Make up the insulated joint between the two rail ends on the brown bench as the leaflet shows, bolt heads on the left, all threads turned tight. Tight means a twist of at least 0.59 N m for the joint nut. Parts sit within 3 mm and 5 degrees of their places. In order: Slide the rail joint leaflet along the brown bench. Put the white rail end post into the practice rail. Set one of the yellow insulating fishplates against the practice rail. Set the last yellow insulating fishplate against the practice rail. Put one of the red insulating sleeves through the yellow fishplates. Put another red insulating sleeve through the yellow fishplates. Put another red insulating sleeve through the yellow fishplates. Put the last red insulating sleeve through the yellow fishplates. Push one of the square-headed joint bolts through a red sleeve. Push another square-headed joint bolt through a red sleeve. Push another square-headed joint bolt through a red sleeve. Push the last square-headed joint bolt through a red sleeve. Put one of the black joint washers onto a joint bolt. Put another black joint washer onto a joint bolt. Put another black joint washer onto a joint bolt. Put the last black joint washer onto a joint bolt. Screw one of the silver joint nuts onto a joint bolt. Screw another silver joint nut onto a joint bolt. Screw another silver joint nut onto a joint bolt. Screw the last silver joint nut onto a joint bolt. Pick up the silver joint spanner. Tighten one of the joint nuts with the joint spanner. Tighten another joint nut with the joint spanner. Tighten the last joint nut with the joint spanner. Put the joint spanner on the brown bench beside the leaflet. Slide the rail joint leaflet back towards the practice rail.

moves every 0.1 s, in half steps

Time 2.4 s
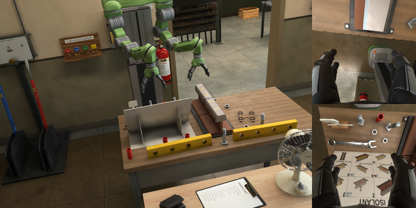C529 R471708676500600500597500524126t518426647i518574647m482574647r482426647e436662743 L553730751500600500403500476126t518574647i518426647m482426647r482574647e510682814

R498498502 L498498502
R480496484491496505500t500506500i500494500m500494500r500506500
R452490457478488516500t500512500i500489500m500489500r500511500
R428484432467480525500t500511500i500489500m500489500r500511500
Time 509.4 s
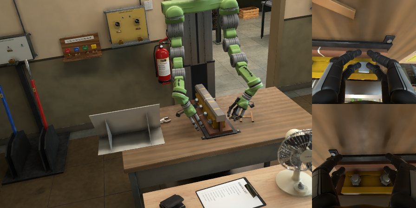C529 R534762643539592505484501599100t519442646i518558647m482558647r482443647e515708717 L594759644443582490520501402011t518514647i518486647m482485646r482514647e621696727

R437496548499500510500t500505500i500488500m500488500r500511500 L561474512513468489500
R435494548499500510500t500506500i500488497m500487497r500512498 L557472512515462487500
R435494548501500512500t500508500i500488493m500488493r500511494 L551474509515460487500
R435494548501500512500t500508500i500487487m500487487r500512488 L549476509513460487500
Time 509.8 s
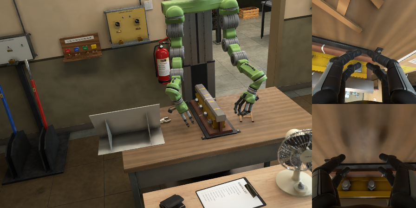C529 R521761652533594504485501599077t519449646i518542643m482542643r482457644e512712725 L606754646453587485544508411011t518514647i518486647m482485646r482514647e623695732

R435496548501500514500t500509498i500489487m500489487r500512486 L547478509513458489500
R435496548499500514500t500509494i500496493m500496493r500504493 L543478508511456489500
R435494546499498514500t500509490i500498496m500498496r500503495 L541478508509456489500
R437494548501498514500t500510487 L541478508509456489500
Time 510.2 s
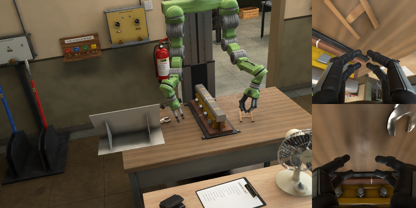C529 R507760661524597503484501599054t519462640i518532632m482532632r482467632e511714733 L616750647466592479570510429011t518514647i518486647m482485646r482514647e623694736

R437494548501500514500t500512494i500493497m500493497r500508497 L542478506507456491500m500501500
R435496548499500514500t500498502i500499500m500499500r500501500 L542480506505456490500
R435496548499500514500t500498499m500501500r500499500 L541480508505456492500
R435494548501500514500t500502497i500498500m500498500r500502499 L543478508503456492500
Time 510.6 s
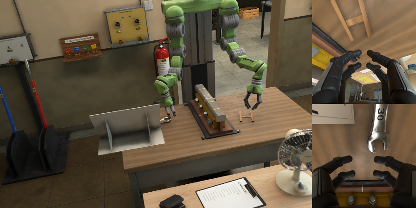C529 R493759671515599502484501599047t519466636i518529630m482529630r482471631e510715740 L624745648479594474589508455011t518514647i518486647m482486646r482514647e623693740

R437494546501500512500t500510496i500487495m500487495r500513495 L543478508503456492500
R435494546499500512500t500501497i500502500m500502500r500498500 L543478508501454492500
R437496548499500512500 L545478509499454494500
R435496548499500512500t500496499m500508503 L549476509497456494500
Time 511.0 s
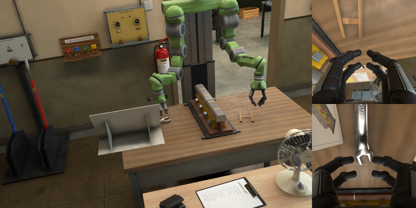C529 R480758680507600501484500599041t519470631i518527630m482528629r482472630e510717745 L634741649492595470599503485011t518514647i518486647m482486646r482514647e623692743

R437494546499500510500r500497501 L553476509497458494500
R441494544501500508500 L551476509496462496500
R450496539501500508500 L543478508496470496500
R461496528 L534484505496480498500
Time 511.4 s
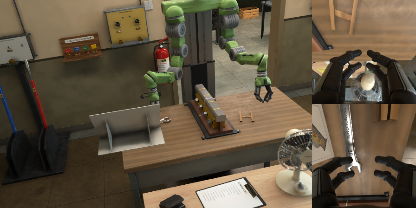C529 R468757688501600500484500599046t519469631i518531630m482531631r482469630e509718749 L644736651504594467599500512011t518514647i518486647m482486646r482514647e624691745

R474498519500502504500 L524490504498488498500
L512494503
R498498504
hold
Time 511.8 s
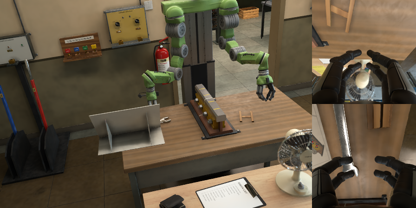C529 R464757691500600500485500599046t519469631i518531630m482531631r482469630e509718749 L647735651506594467599500517011t518514647i518486647m482486646r482514647e624691745

hold
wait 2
L504500502
hold
hold
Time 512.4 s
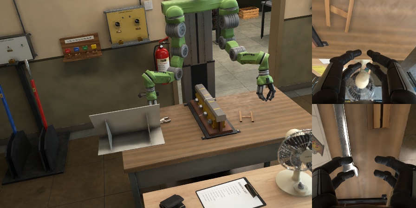C529 R464757691499600500485500599046t519469631i518531630m482531631r482469630e509718749 L648735651506594467599499517011t518514647i518486647m482486646r482514647e624691745

hold
B503498500
B513492500
B525484500
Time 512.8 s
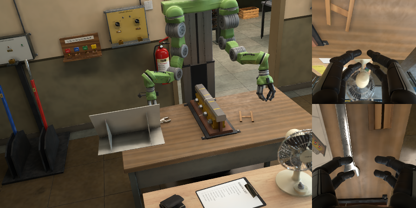C529 R463756689499600500485500599046t519469631i518531630m482531631r482469630e508718747 L647735649506594466599500517011t518514647i518486647m482486646r482514647e623691743

B534478500
B535478500
L495504491 B527483500
B513491500
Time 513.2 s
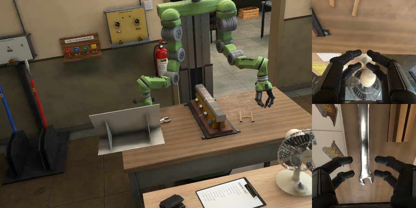C529 R456759671500600501485499599046t519469631i518531630m482531631r482469630e502718733 L640737632507594468599499517011t518514647i518486647m482486646r482514647e617691729

hold
hold
hold
hold
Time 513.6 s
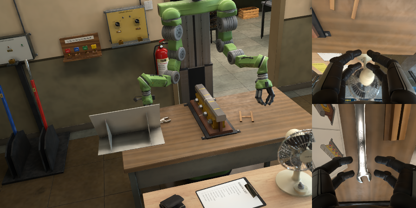C529 R458756676499600499485500599046t519469631i518531630m482531631r482469630e502718733 L641735636506594466599500517011t518514647i518486647m482486646r482514647e617691729

hold
hold
hold
hold
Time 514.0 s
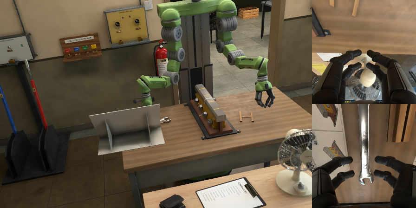C529 R457758673500600501485499599046t519469631i518531630m482531631r482469630e501718732 L640736633506594467599499517011t518514647i518486647m482486646r482514647e617691728

hold
hold
R505508494
R508522485500498500500
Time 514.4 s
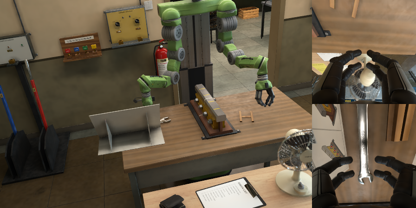C529 R457758673499600500485500599046t519469631i518531630m482531631r482469630e501718732 L641735635506594467599500517011t518514647i518486647m482486646r482514647e617691728

R505530486
R502528496
R502516504
hold
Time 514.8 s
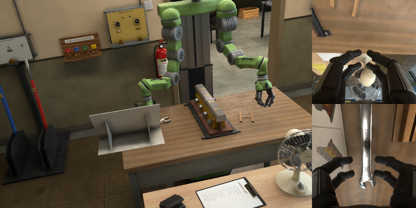C529 R458763672500600500484500599046t519469631i518531630m482531631r482469630e502719733 L640735634506594467599499517011t518514647i518486647m482486646r482514647e617691728

R500498504
hold
R500500500
hold
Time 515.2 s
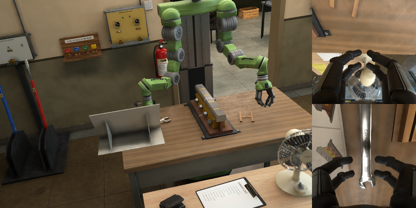C529 R458763672499600500484500599046t519469631i518531630m482531631r482469630e502720733 L641735634506594467599500517011t518514647i518486647m482486646r482514647e617691728

hold
hold
R497514506
R493532507
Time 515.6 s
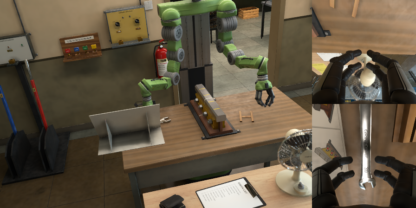C529 R457765673500600500484500599046t519469631i518531630m482531631r482469630e502720733 L641735634506594467599500517011t518514647i518486647m482486646r482514647e617691728

R491538507
R493528505
R498512504498500500500
hold
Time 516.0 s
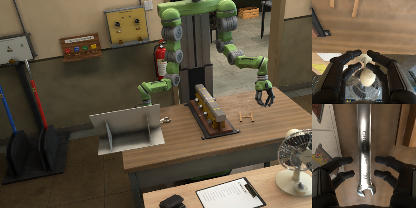C529 R456770673500600500484500599046t519469631i518531630m482531631r482469630e502722733 L640735634506594467599499517011t518514647i518486647m482486646r482514647e617691728

hold
Rt500499500m500499500
R501498506t500499501i500499500
R501496508t500503500i500493498m500493498r500507498
